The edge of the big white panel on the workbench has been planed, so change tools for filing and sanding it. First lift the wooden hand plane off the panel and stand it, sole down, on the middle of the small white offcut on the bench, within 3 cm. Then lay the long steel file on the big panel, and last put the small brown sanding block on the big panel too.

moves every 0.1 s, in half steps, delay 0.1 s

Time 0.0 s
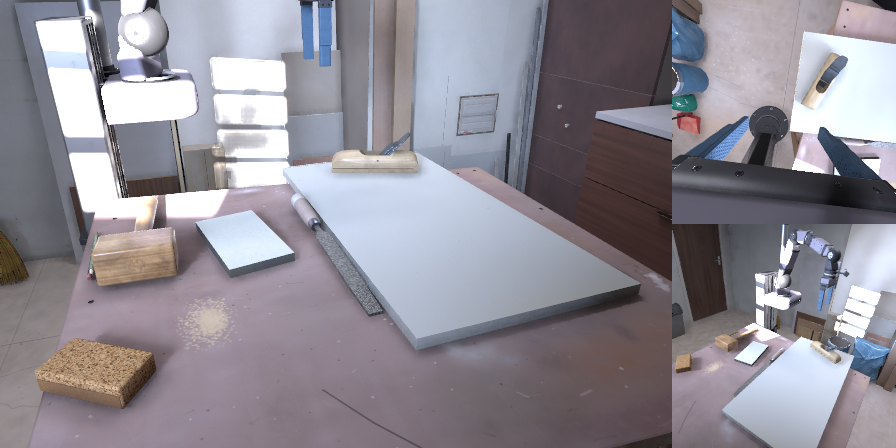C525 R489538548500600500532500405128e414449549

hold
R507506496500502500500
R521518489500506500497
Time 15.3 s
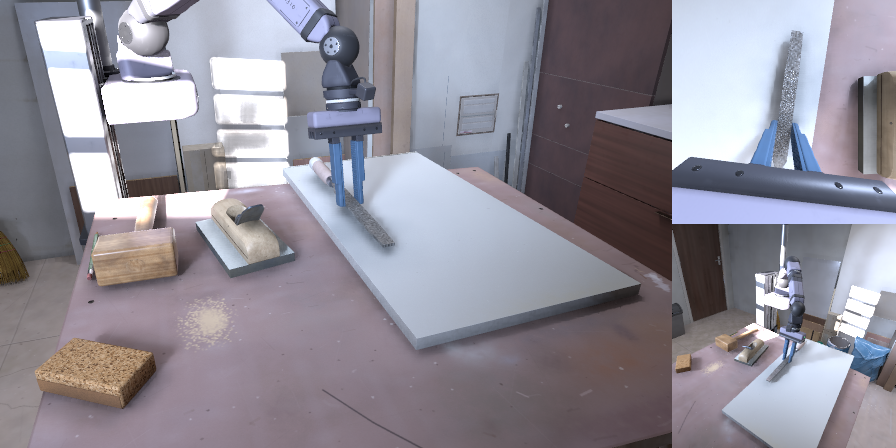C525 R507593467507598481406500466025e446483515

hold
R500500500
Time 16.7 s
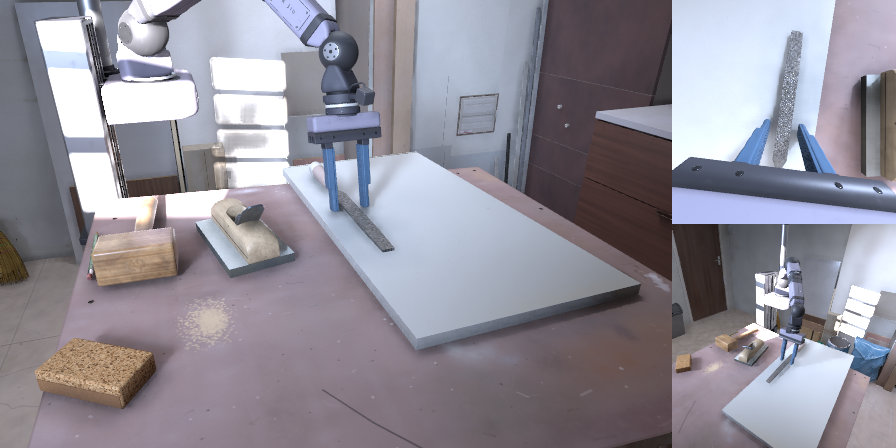C525 R506595467507598481406500466050e447484514

R497458497500498500503
R494436492497492503500
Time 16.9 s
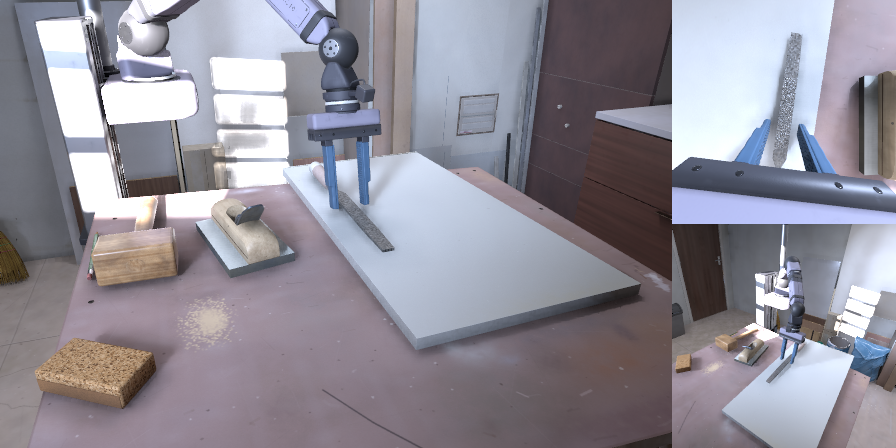C525 R506592466507598480406500466051e446483515

R490424485493484507505
R485420475490474510500
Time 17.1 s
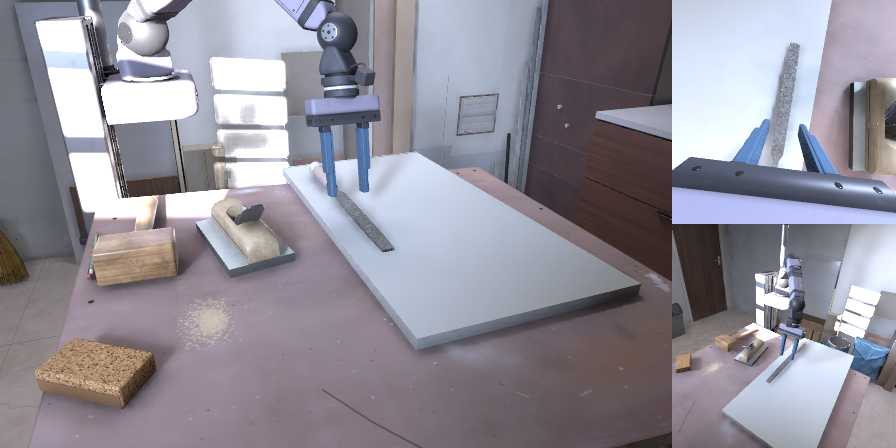C525 R506585465507598479407498462058e445480516

R478426468489468512505
R470432458488468513500
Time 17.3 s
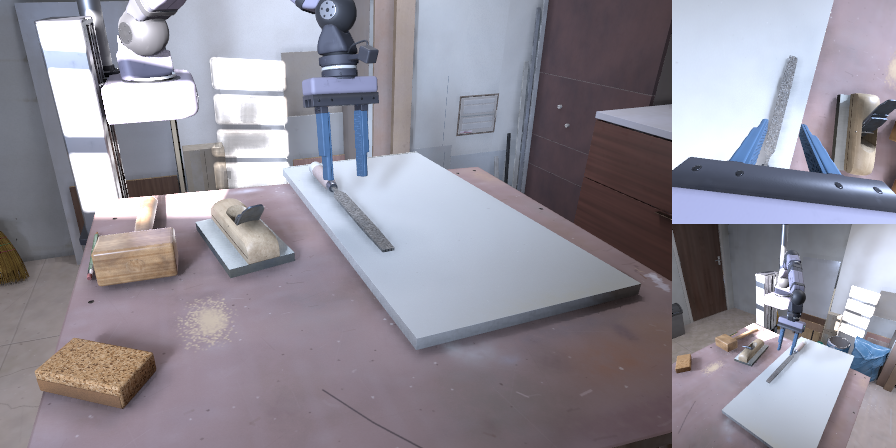C525 R504576462505597476412493453063e442476517

R466438452489468514505
R464448445489466514500
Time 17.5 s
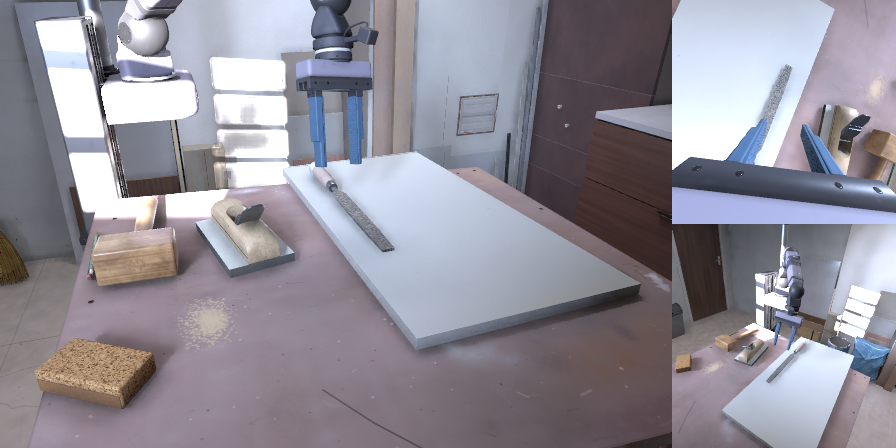C525 R500569458504596472419487443068e439473517

R461456439488466516506
R457466438488468516500
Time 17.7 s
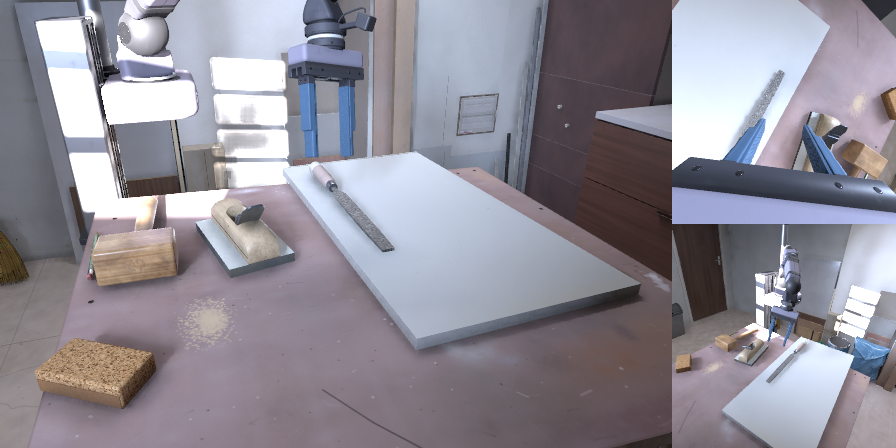C525 R496564452503595469428480433074e437471516

R457472438489468517505
R456478436489468517500
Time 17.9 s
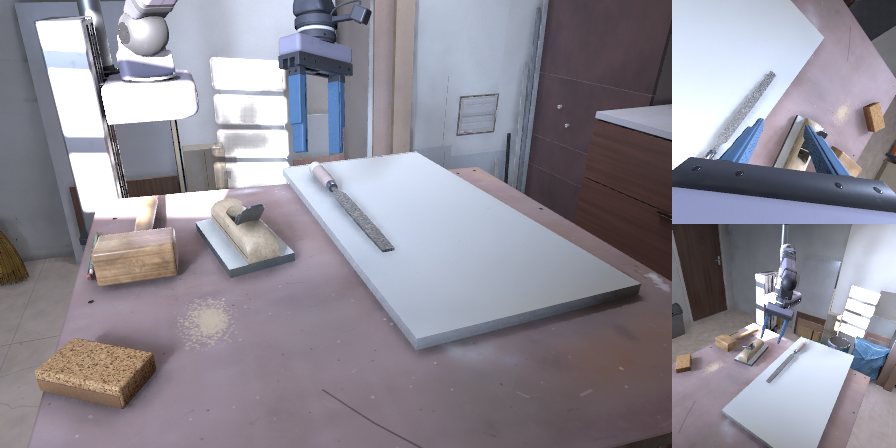C525 R492560445501594465438473426079e435470515

R455484434489468517505
R455488434491468519500
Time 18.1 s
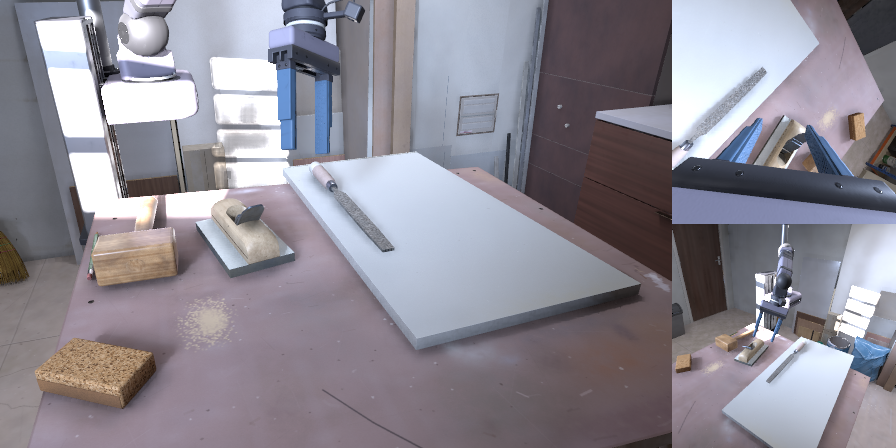C525 R487558438499592462449467421084e433469514

R455492434489470520505
R457496435489470520500
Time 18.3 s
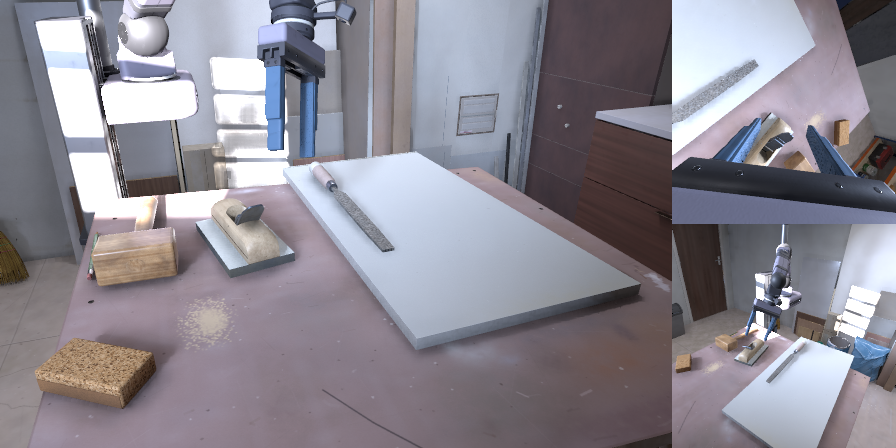C525 R483557433498591459458462417084e431470511

R457500438489470520505
R457502438491470522500
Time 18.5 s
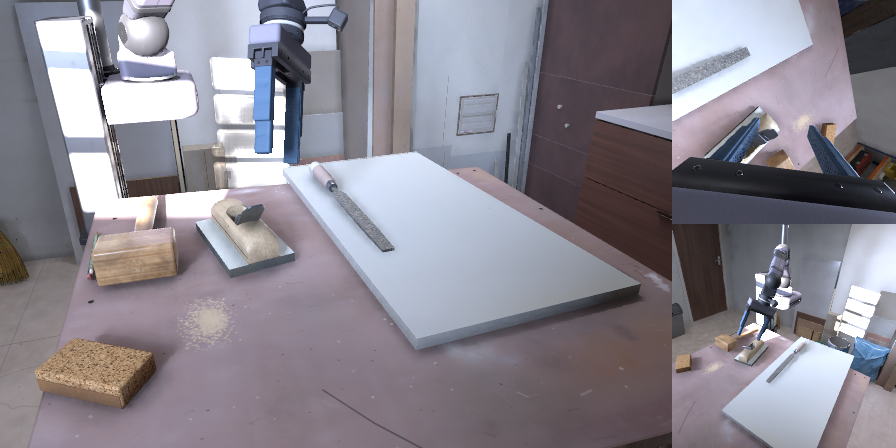C525 R478556424496589455474455414094e430470509

R457504438491470522505
R457508438491470522500
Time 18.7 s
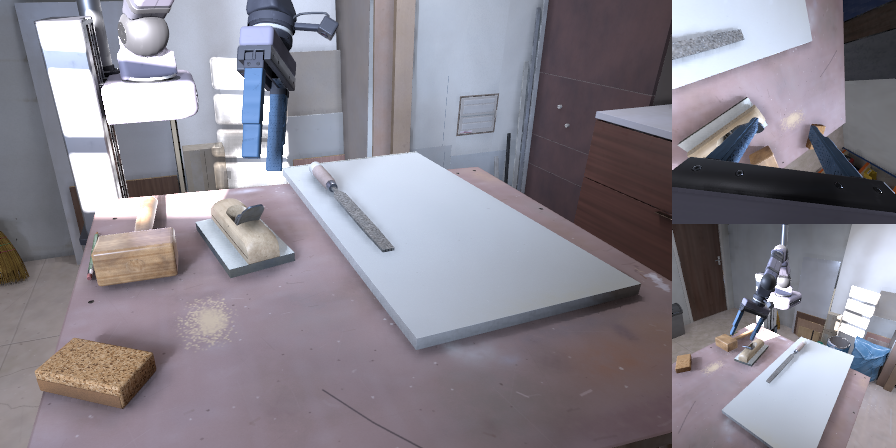C525 R473557417494587451488451414099e429471507

R458510439491470522505
R460510440492472523500
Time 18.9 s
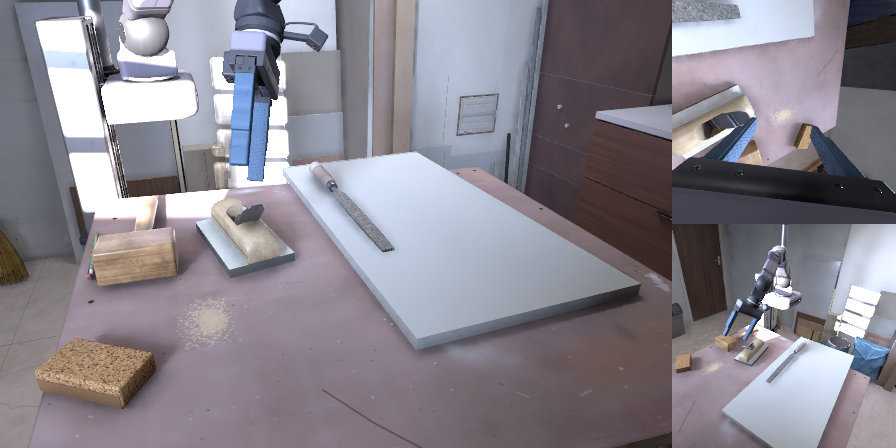C525 R468558411493585448502448415104e428473505

R461512442492472523505
R461514442494472524500
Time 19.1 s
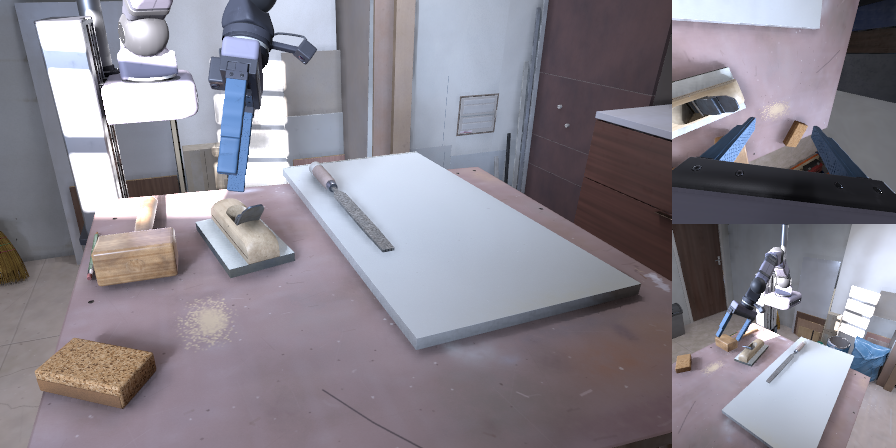C525 R464559404491583445515446417109e427475502

R460516443492472526505
R463516443492472526500
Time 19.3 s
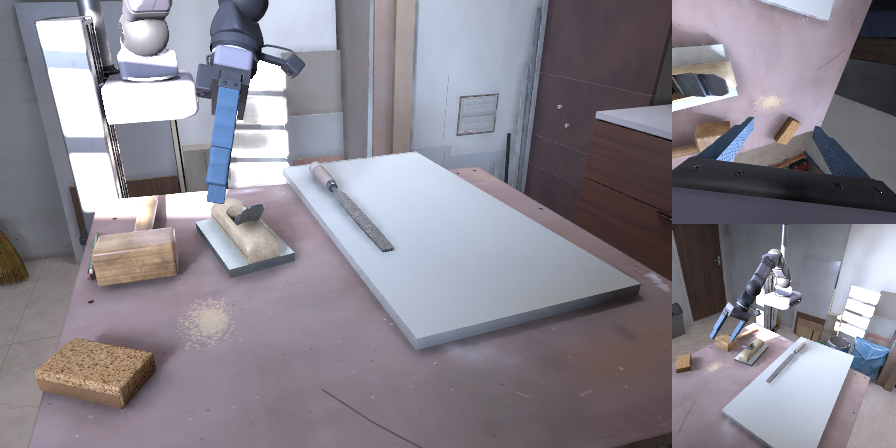C525 R460561398490581442529447421114e426477499

R463518446492474526505
R463520446492474526500
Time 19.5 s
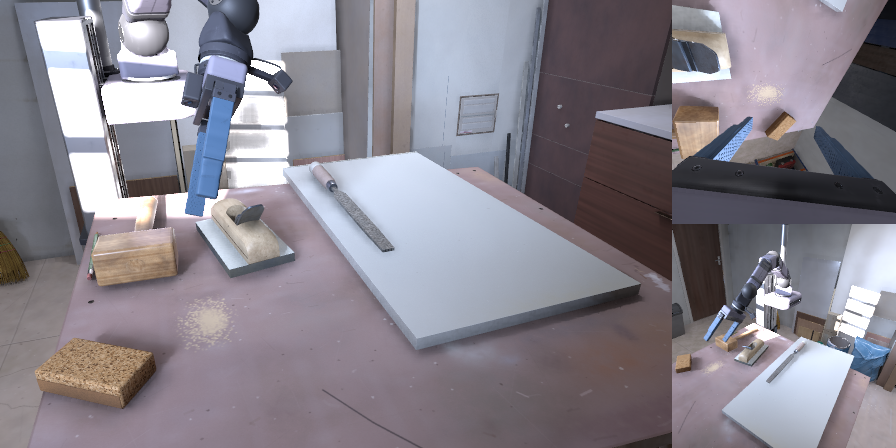C525 R456562392488578439542448426119e426480496

R464522447494474527506
R466524449494474527500
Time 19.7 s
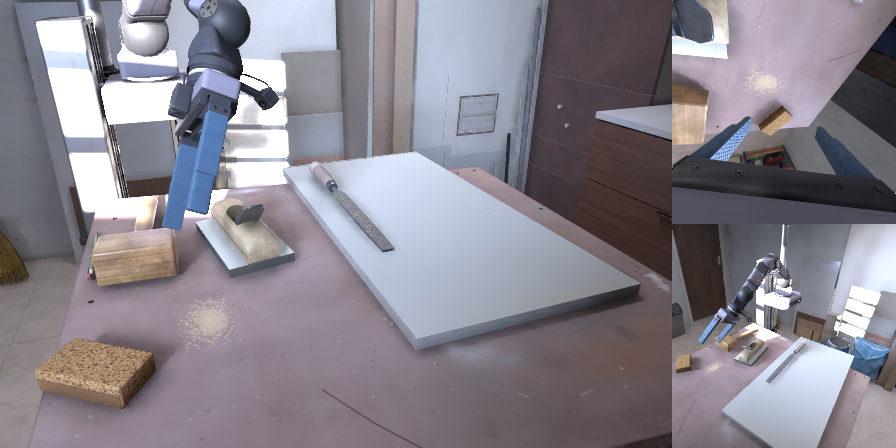C525 R452565386487575436554451432125e425482494

R467524450494474527503
R466526452495476528500
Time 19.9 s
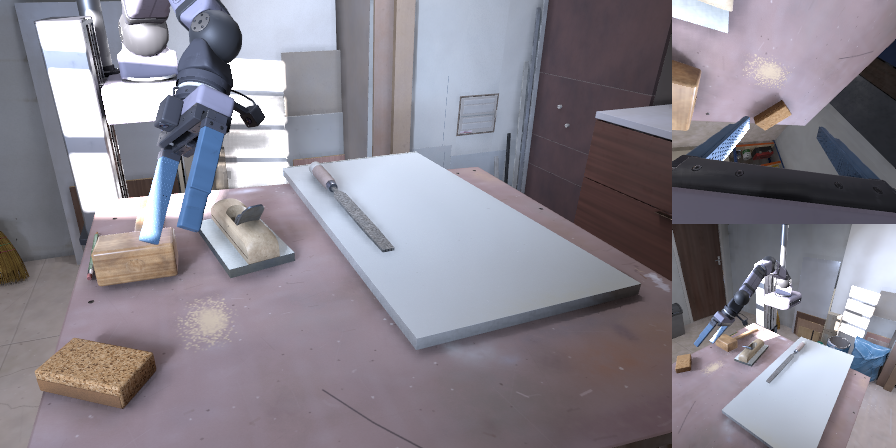C525 R448568381485573433565456438128e424486491

R467526453495476528500
R469530454495476528500
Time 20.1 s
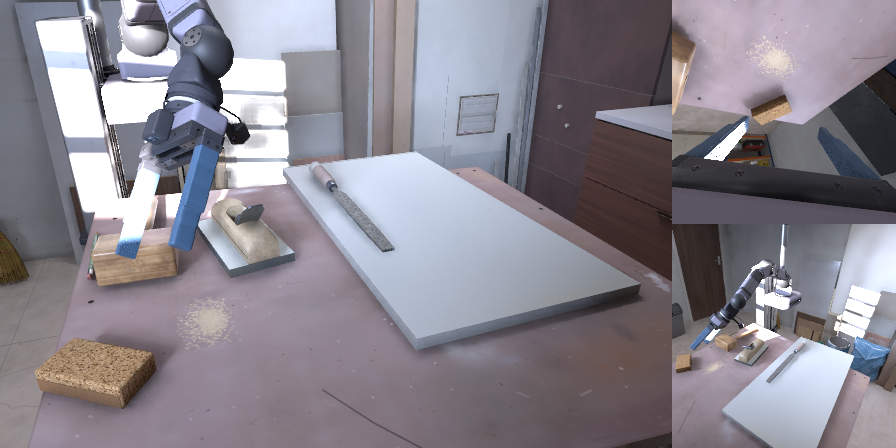C525 R444570376484570431575463445128e424490488

R470530456494478530500
R473532458494478530500
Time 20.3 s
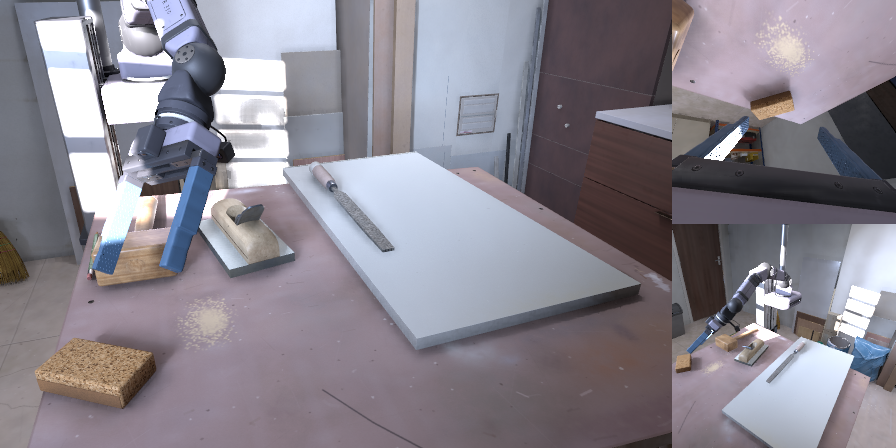C525 R441574371483567428583471453128e423495486

R473534461495478528500
R475536463497480530500
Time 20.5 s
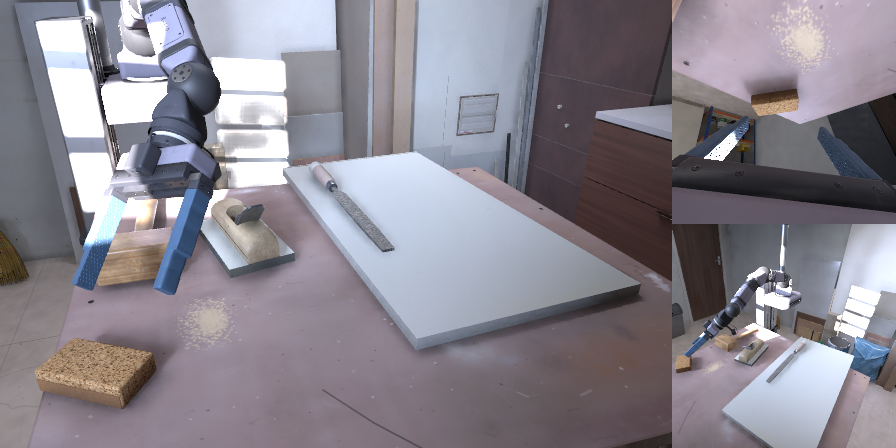C525 R438577366481564425590480460128e422500484

R478538465497480530500
R484534474497484524500
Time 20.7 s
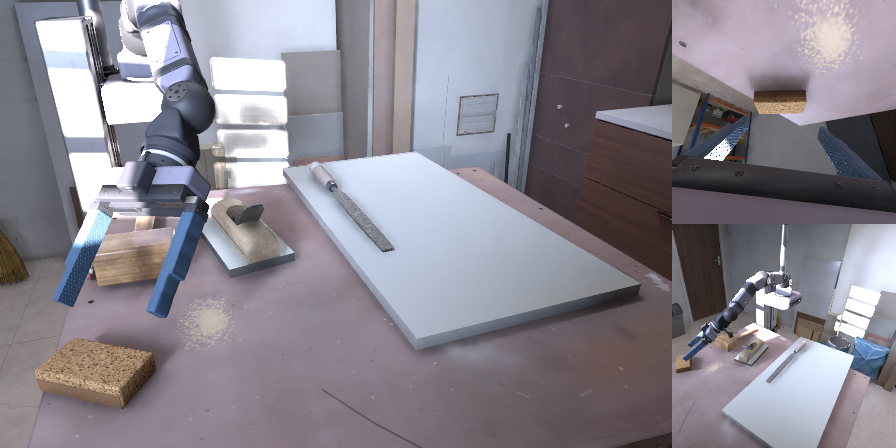C525 R435581363480561423594490467128e422506482

R488526483498488517500
R496514493497494509500
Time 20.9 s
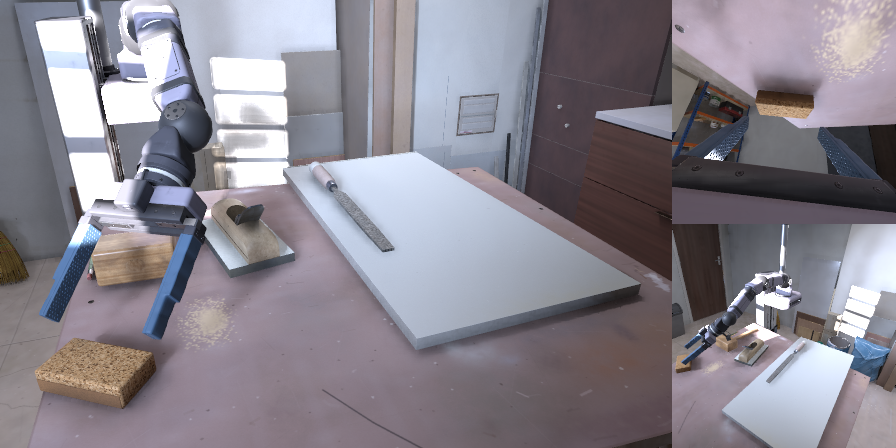C525 R434585360479559422596498473128e421512481

hold
hold
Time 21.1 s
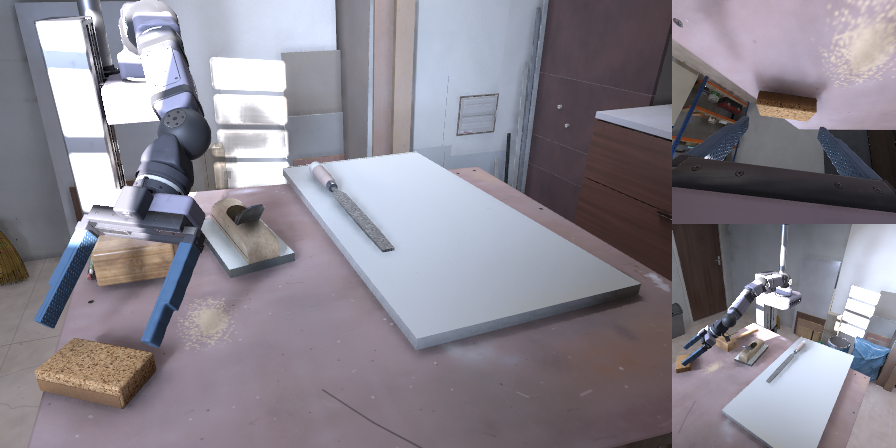C525 R433586360479558421597500474128e421514480

hold
hold
hold
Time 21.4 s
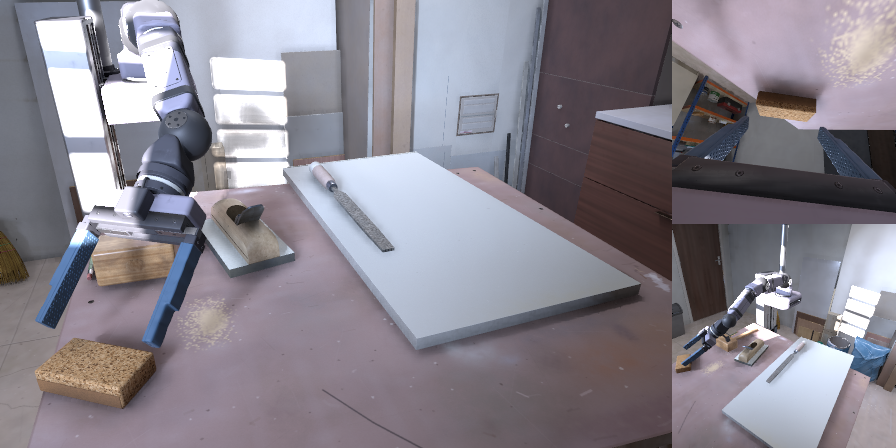C525 R433586360479557421597500474128e421514480

R499512499
R500526497
R500540497
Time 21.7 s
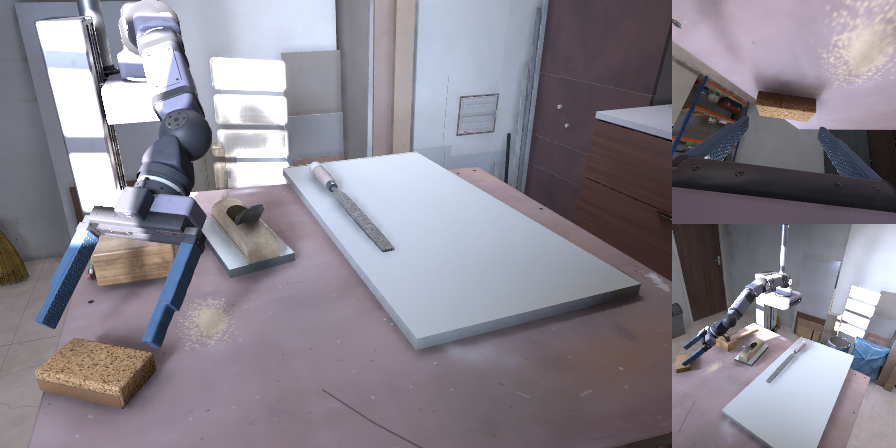C525 R433586360479557421597500474128e421515480

R500544497
R499540499
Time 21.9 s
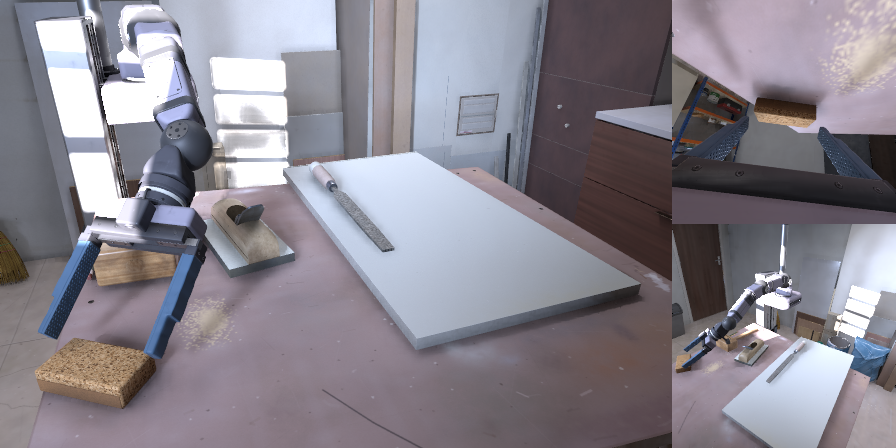C525 R433591359479558421597500474128e421519480

R499528499
R499514499
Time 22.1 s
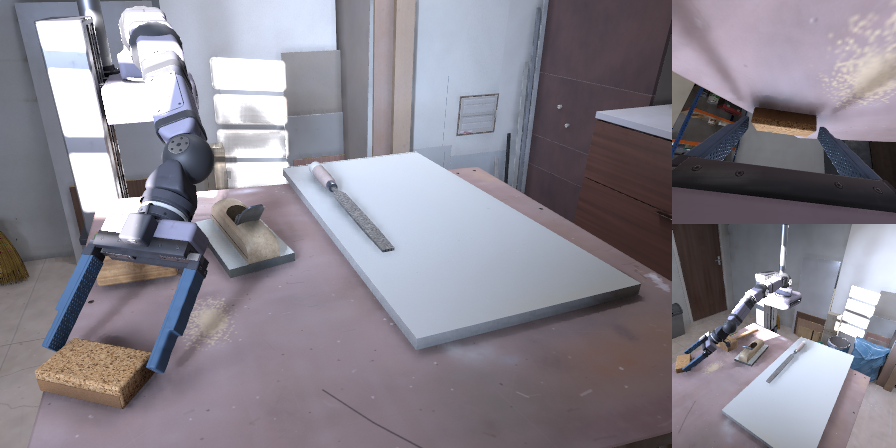C525 R433595359479558421597500474128e421524480

hold
hold
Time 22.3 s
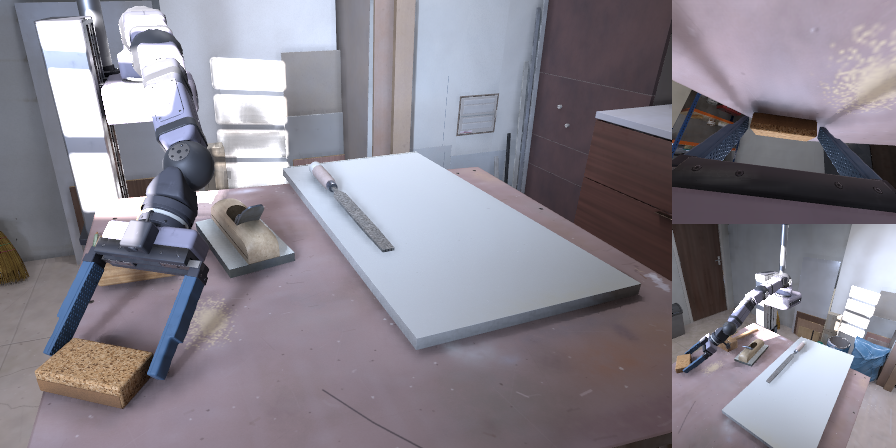C525 R433597359479558421597500474128e421526480

R500500500500500500467
hold
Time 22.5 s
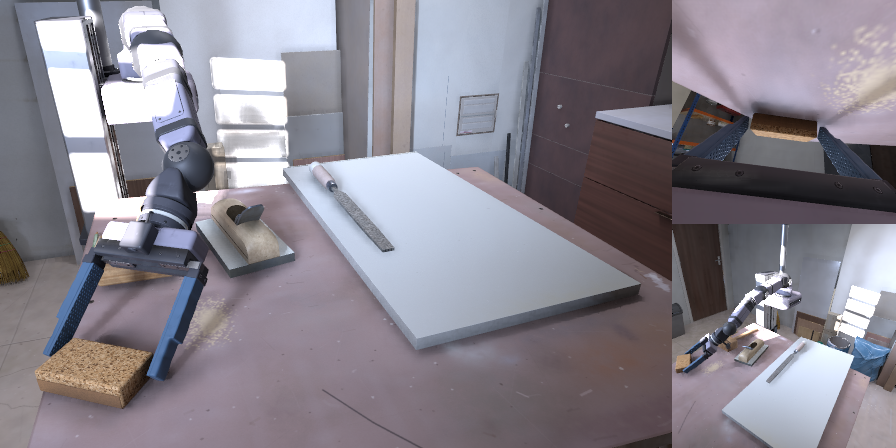C525 R433597359479557421597500474128e421526480

hold
hold
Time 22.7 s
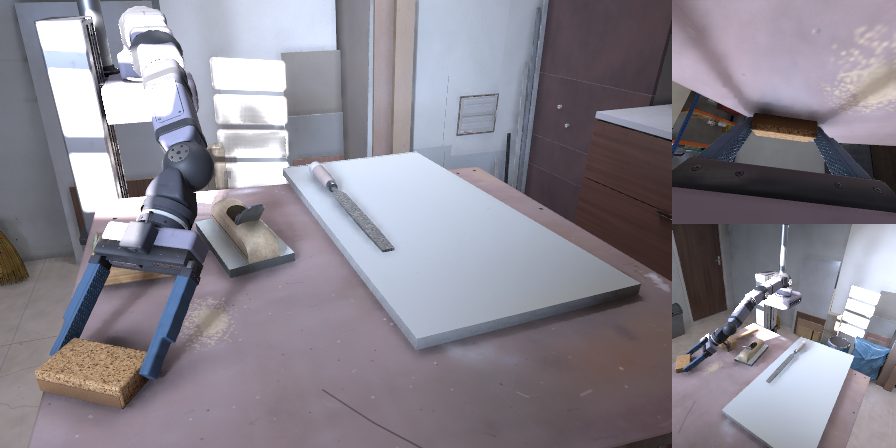C525 R433597359479557421597500474109e421527480

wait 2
R501478499
R503452500
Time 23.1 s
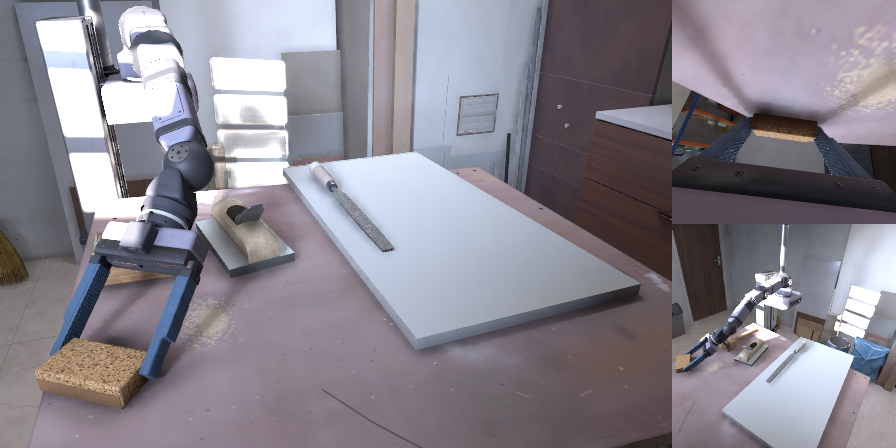C525 R433597359479557421597500474109e421527480

R506420503
R513408509
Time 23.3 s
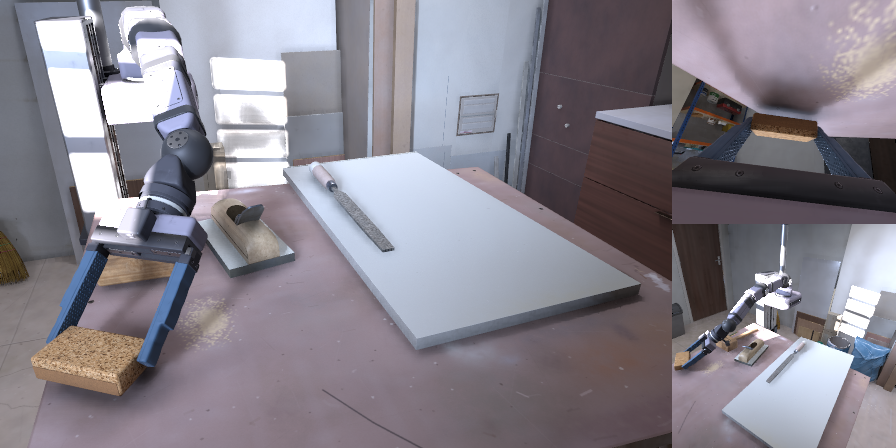C525 R433590359479557421597500474109e421522480

R542416523501494501500
R573440536501486501500
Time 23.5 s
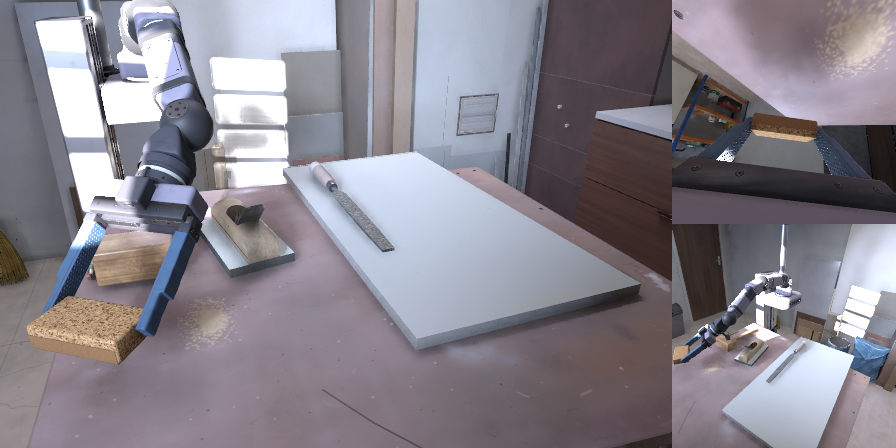C525 R435580360480557421597500475109e421512481

R592470545500480500500
R602490549500478500500
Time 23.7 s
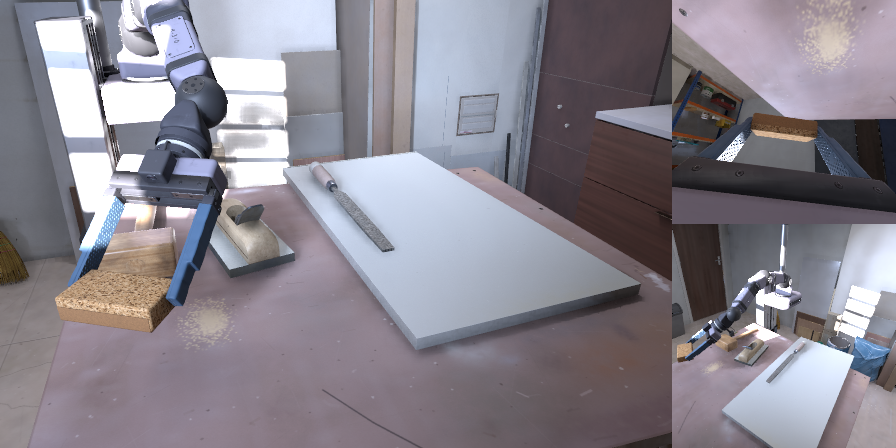C525 R444575364484557420598500481109e424504483

R605500552500476500500
R605500552500476500500
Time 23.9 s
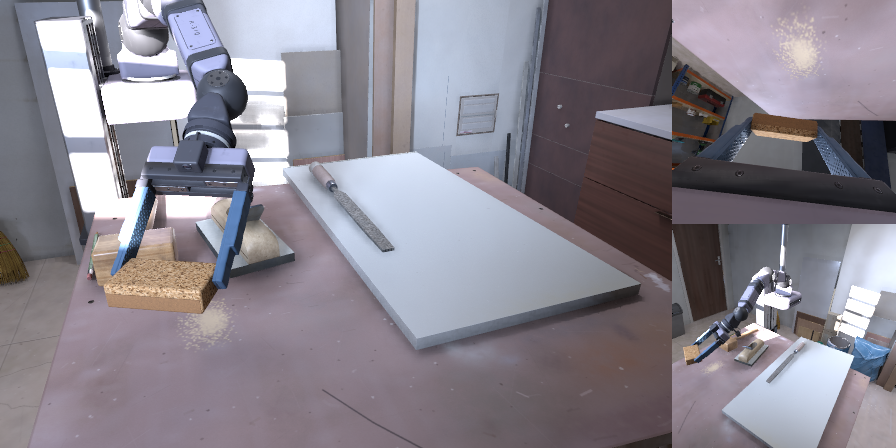C525 R456574370491557418599500490109e427500486

R605500552500476500500
R605500552501476499500
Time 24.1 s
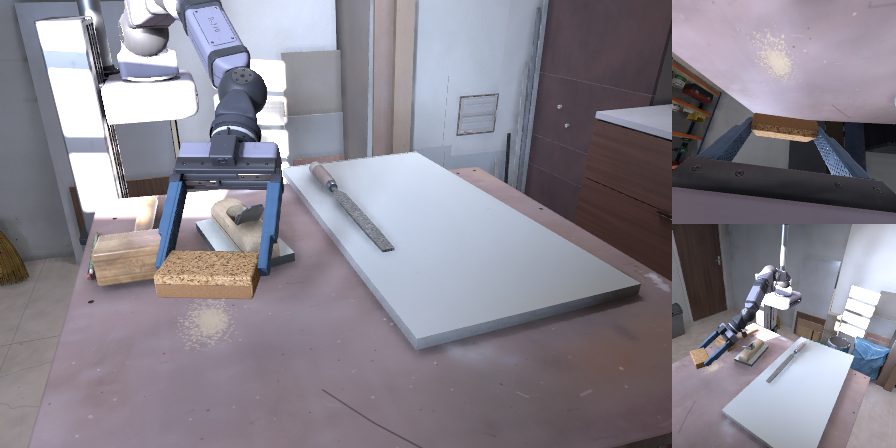C525 R464574374497557418600500496109e430497489

R605500552501476499500
R606500553500476500500
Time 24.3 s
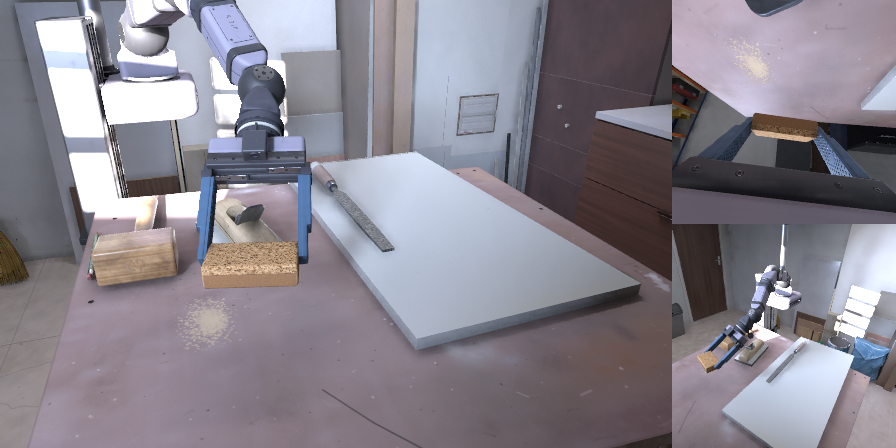C525 R478574381506558418600500507109e433496492

R605500552500476500500
R605500552500476500500
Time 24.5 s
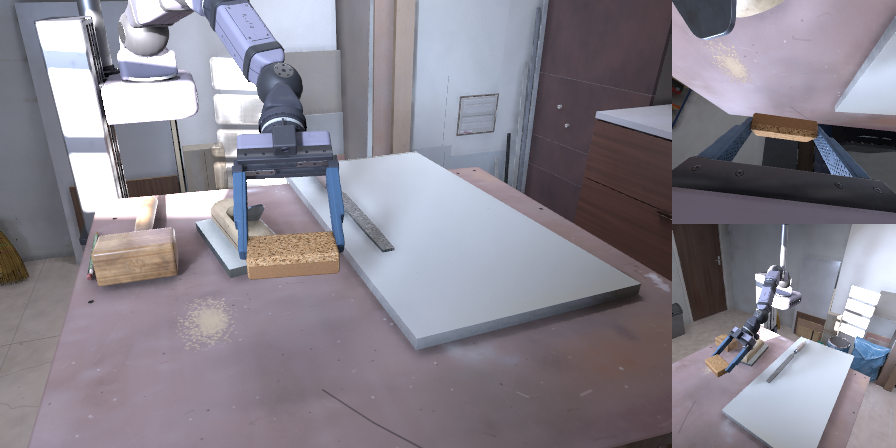C525 R489574387513557419599500516109e436496494

R604502553500476500500
R604500553500476500500
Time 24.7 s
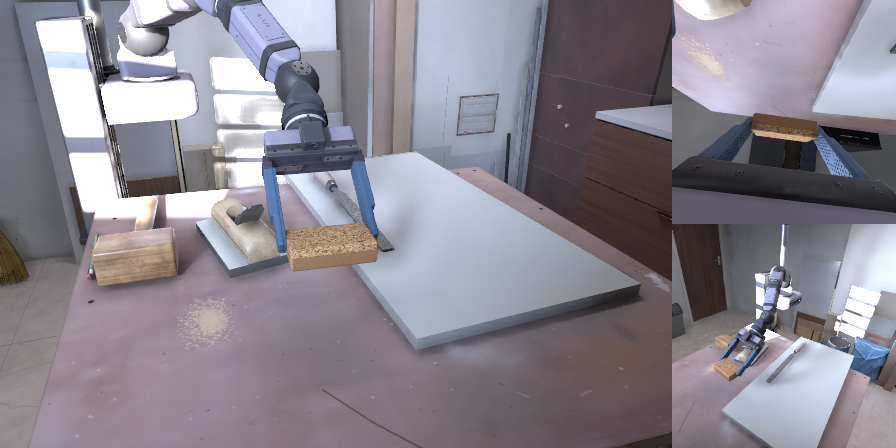C525 R500574392520558421597501524109e440496497

R606498553501476499500
R605502555501476499500
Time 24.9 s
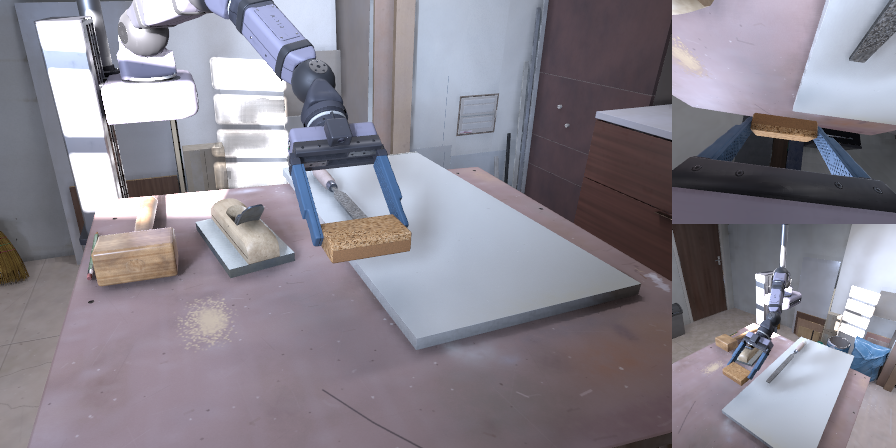C525 R512574398527558423594501533109e443498499

R604508553499476499500
R598518551499476499500
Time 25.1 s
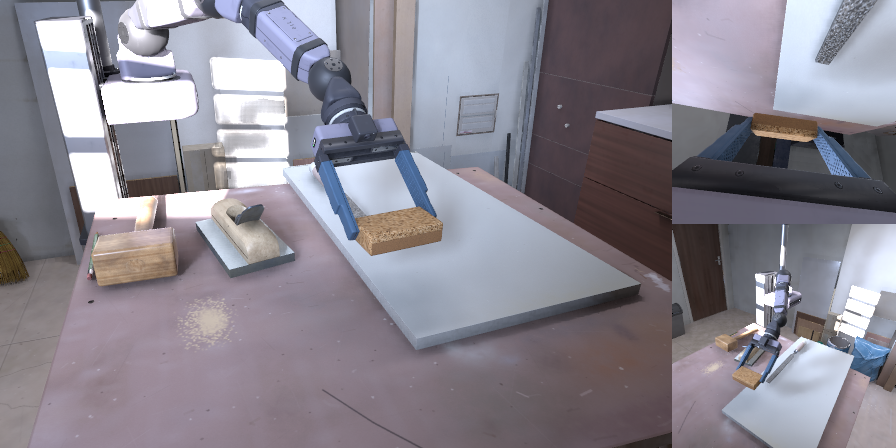C525 R520574403532558425592500539109e446500502

R576544539500484500500
R549568524500492500500
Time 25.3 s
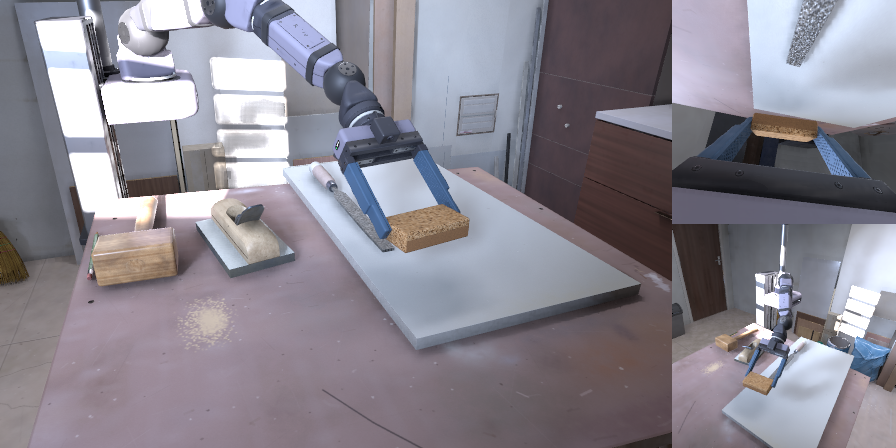C525 R533577410539557428588500548109e449505504

R526570510
R509552503
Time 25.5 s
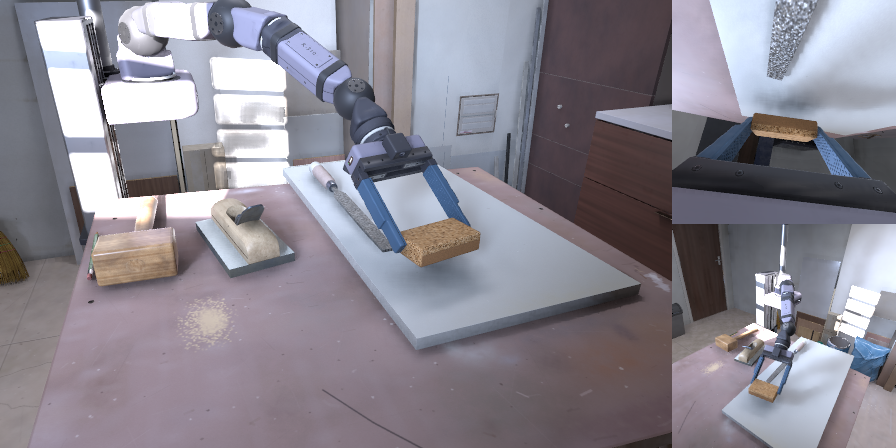C525 R536583412540558429587501549109e451514504

R500526500
hold
